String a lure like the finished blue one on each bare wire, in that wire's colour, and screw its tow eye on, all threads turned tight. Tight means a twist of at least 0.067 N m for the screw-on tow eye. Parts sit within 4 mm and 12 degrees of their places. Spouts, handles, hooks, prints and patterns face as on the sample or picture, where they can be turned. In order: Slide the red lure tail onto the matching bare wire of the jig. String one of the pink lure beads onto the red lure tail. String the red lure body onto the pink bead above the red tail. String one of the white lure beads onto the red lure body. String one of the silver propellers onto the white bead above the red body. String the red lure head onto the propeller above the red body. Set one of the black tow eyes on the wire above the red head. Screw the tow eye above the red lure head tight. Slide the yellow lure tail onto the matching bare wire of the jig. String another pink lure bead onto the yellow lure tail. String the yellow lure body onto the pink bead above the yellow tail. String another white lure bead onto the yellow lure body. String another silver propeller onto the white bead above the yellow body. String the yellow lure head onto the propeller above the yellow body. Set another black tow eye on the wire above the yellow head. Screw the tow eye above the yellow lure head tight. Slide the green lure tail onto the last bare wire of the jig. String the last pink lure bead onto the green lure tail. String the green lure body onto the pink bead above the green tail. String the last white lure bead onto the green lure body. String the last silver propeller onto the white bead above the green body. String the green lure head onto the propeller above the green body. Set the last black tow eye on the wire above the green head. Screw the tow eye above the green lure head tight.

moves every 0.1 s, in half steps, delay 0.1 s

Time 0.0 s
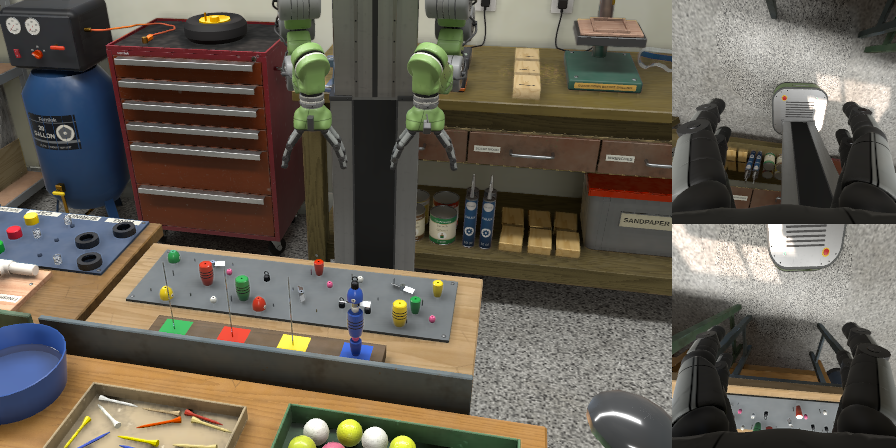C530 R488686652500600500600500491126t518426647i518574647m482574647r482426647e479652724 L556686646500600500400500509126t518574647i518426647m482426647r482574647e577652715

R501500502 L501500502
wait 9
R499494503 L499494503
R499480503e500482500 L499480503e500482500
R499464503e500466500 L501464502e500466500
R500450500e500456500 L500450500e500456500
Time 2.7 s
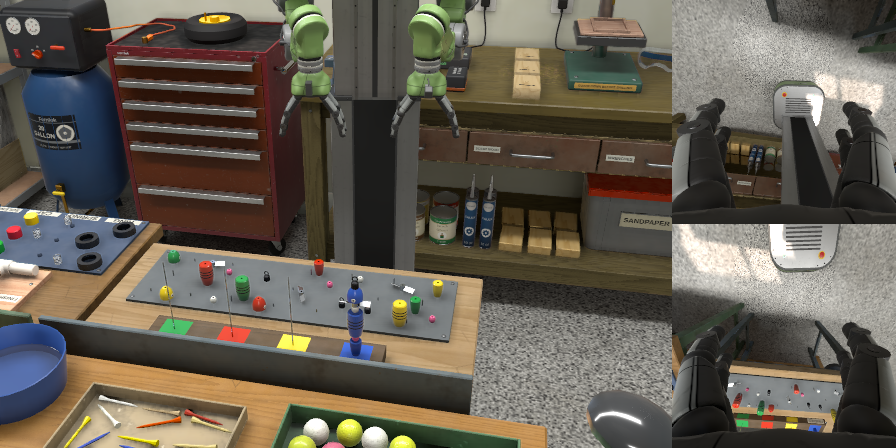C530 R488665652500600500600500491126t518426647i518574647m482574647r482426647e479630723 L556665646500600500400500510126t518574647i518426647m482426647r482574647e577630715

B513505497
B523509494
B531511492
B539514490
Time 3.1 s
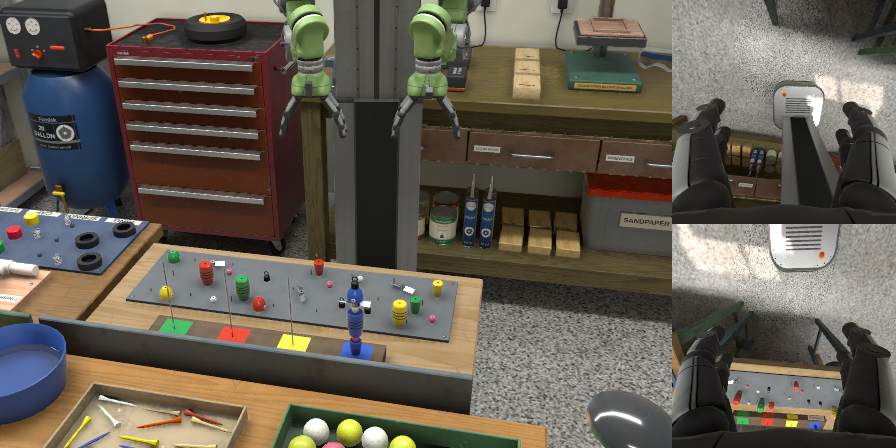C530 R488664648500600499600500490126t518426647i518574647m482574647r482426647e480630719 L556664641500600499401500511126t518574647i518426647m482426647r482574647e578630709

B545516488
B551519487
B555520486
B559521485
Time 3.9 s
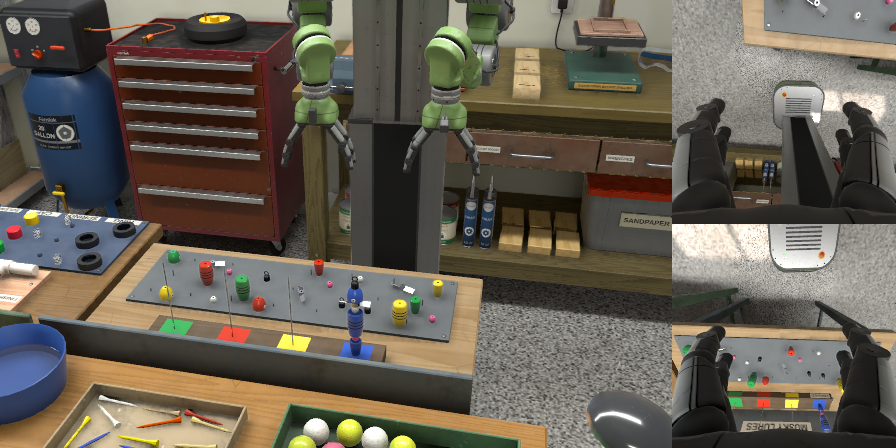C530 R492665603500600500598500482126t518426647i518574647m482574647r482426647e489630678 L559665591500600500402500519126t518574647i518426647m482426647r482574647e586630661

B557521486
B553519487
B548518487
B542515489
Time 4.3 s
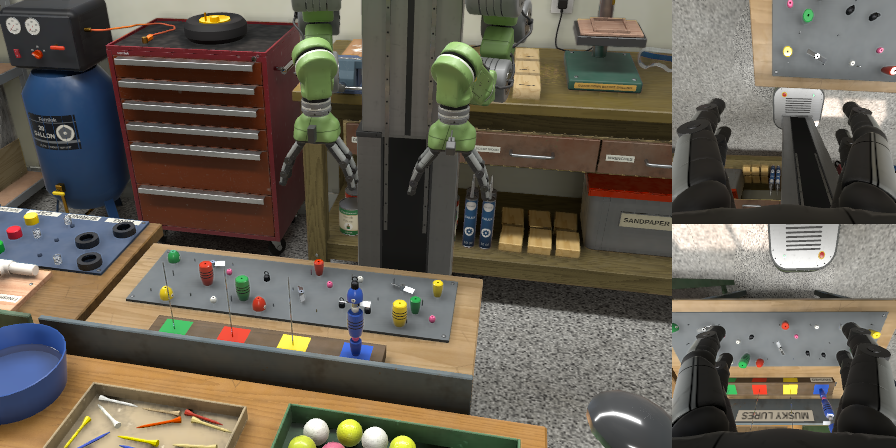C530 R493665581500600500598500478126t518426647i518574647m482574647r482426647e493630655 L559665566500600500403500522126t518574647i518426647m482426647r482574647e589630634

B534513491
B526510493
B518507495
B510503498
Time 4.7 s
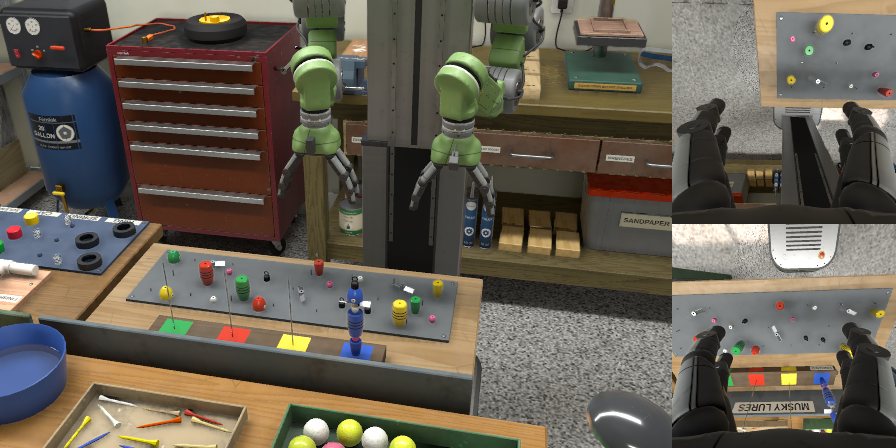C530 R492665568500600500597500476126t518426647i518574647m482574647r482426647e495630641 L559665551500600500403500525126t518574647i518426647m482426647r482574647e590630618

hold
hold
hold
hold
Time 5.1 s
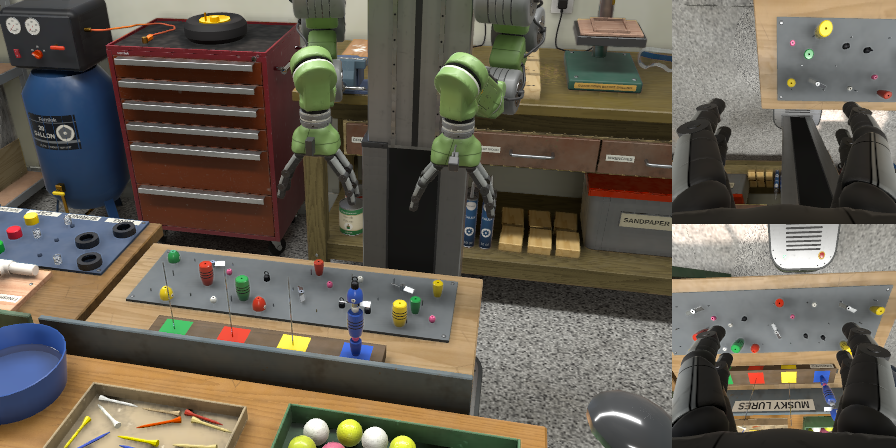C530 R492665567500600500597500476126t518426647i518574647m482574647r482426647e495630639 L558664550500600500403500525126t518574647i518426647m482426647r482574647e590630615

hold
hold
hold
hold
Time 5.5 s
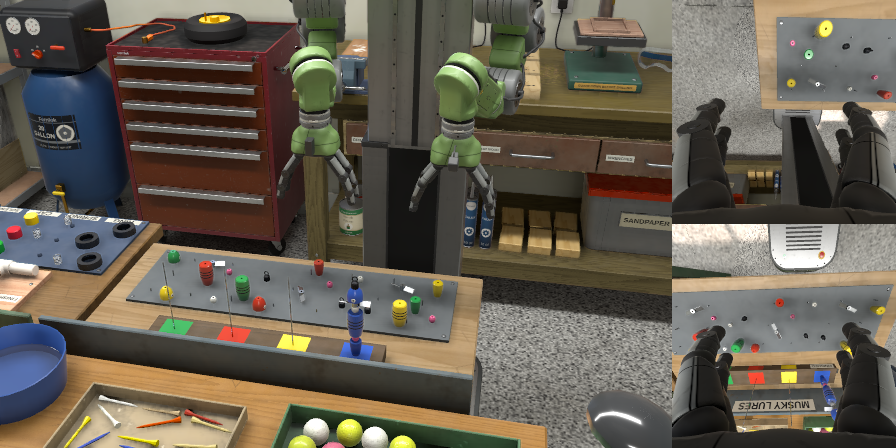C530 R492665567500600500597500476126t518426647i518574647m482574647r482426647e495630639 L558665550500600500403500525126t518574647i518426647m482426647r482574647e590630615

hold
R500500504 L500500500
R498506501t500506500i500494500m500494500r500506500 L499504482500498500500
R496512498500502500500t500512500i500489500m500489500r500511500 L497512460500494500500
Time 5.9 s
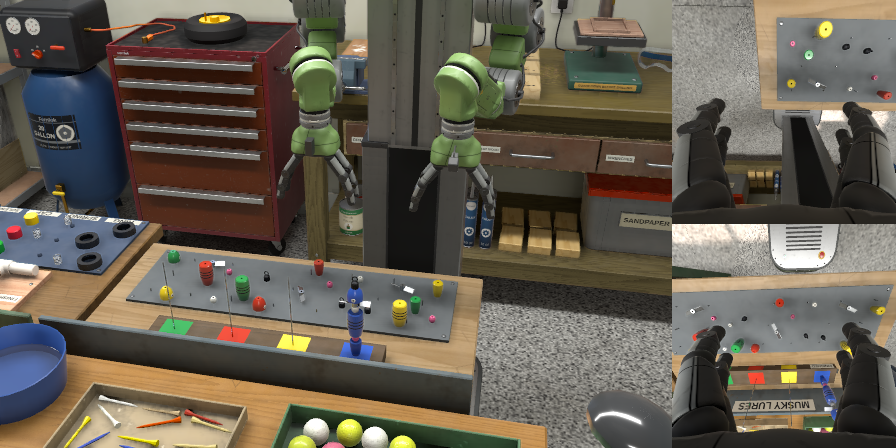C530 R492665567500600500597500476126t518426647i518574647m482574647r482426647e495630639 L558665549500600500403500525126t518574647i518426647m482426647r482574647e590630614

R496522493500504500500t500511500i500489500m500489500r500511500 L498520431500490500500
R495528491500504500500t500509499i500489499m500489499r500511499 L502526410500486500500
R493532492500504500500t500506500i500489500m500489500r500511500 L513526401498484501500e478510425
R491530494500506500500t500505500i500489500m500489500r500511500e501516497 L525526403498482501500e485502429
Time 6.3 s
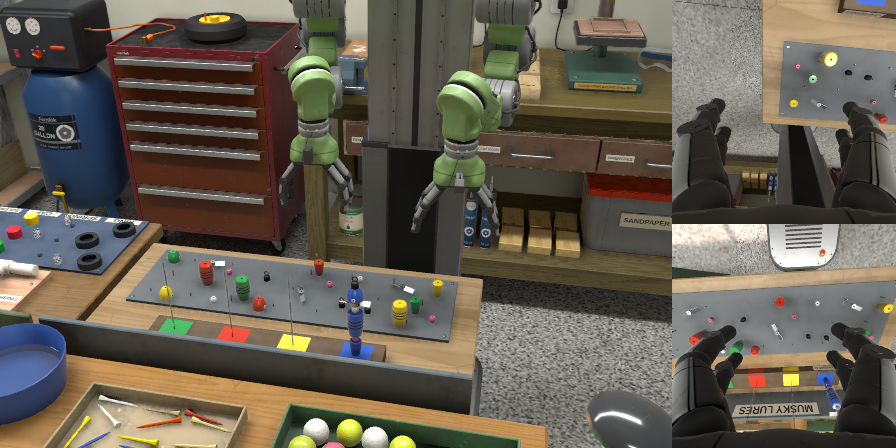C530 R491670566500600500596500474103t518440647i518559647m482559647r482441647e495634638 L558669535500600501402500517126t518574647i518426647m482426647r482574647e586632603

R492530495500506500500t500506500i500488500m500488500r500512500e500502500 L540524408497480499500e494494436
R492528495500504500500t500507500i500489498m500489498r500511498 L550518413497480499500
R493532497500504500500t500508500i500489494m500489494r500511494 L562518420496478500500
R494532494498506501500t500508500i500488488m500488488r500512488 L570516427496476500500
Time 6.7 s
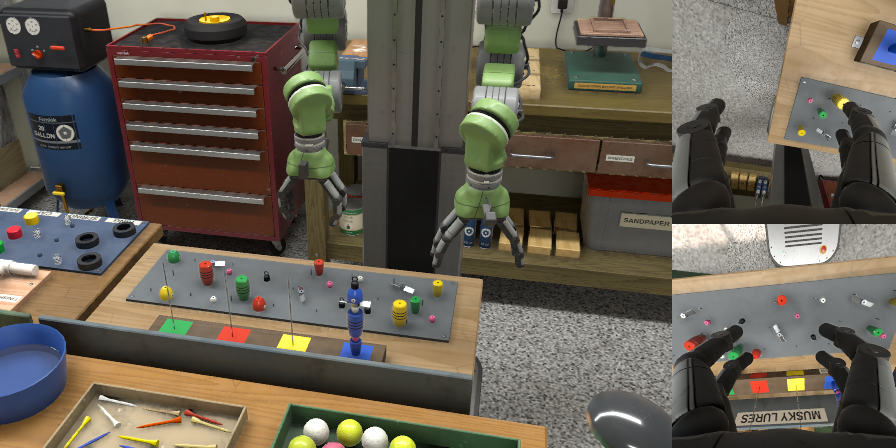C530 R489676564500600501595500470082t518448647i518545646m482545646r482455646e495636637 L566674515500600501400500503126t518574647i518426647m482426647r482574647e584631589

R493530492t500508498i500487486m500487486r500513486 L580514435497476499500
R491530494500504500500t500509494i500489489m500489489r500511489 L586510441497476499500
R492530495500506500500t500509491i500491495m500491495r500509495 L591508449497476499500
R492530495t500510488i500497498m500497498r500503498 L595506456497476499500
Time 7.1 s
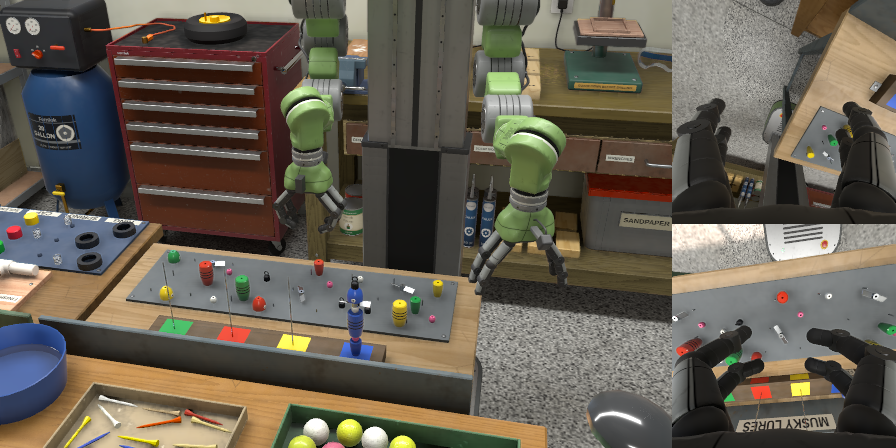C530 R488683562500600501594500467055t518459643i518530631m482530631r482470631e494640636 L583677501500600500401500486126t518574647i518426647m482426647r482574647e587632578

R495528496498504501500t500511490i500497500m500497500r500503500 L591504466499478498500
R495524496497504499500t500510493 L579502473499482498500
R496518498t500506498i500499500m500499500r500501500 L555500483499488498500
R496508500500502500500t500501501i500490496m500490496r500510496 L530498491499492498500
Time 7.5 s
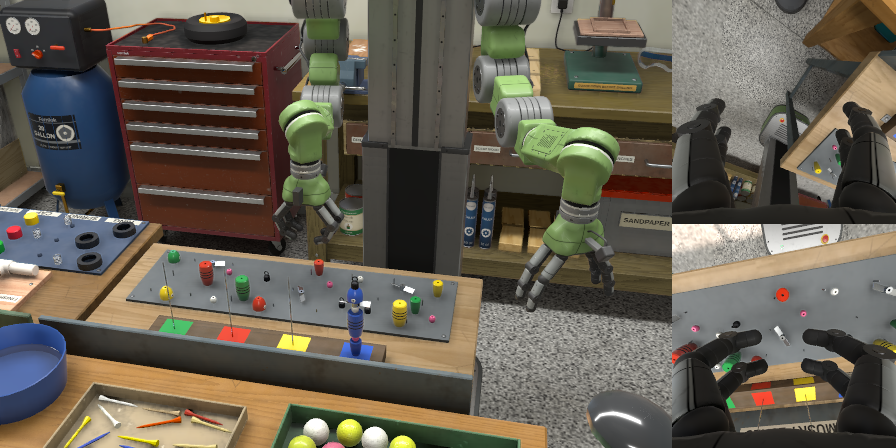C530 R487689561500600500593500464039t518472631i518526631m482526631r482474631e494644636 L601678494500600500404500472126t518574647i518426647m482426647r482574647e594630570

R497502502t500502499i500499500m500499500r500501500 L512498497
hold
hold
R499500503i500503501m500503501r500497501
